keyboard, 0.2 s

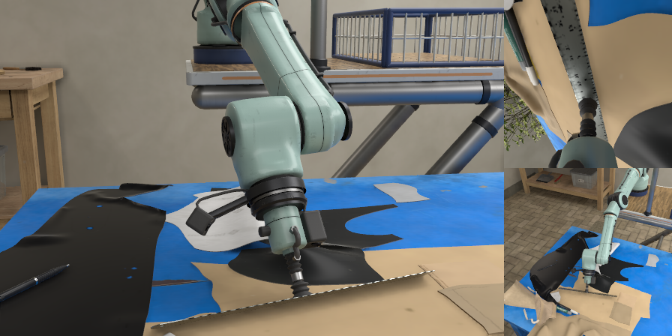R 52 279 561, 22 81 -55, -30 59 75, 0. Camera 290, 0 24 97, 100 1 0

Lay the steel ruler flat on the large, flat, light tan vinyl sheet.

> f1
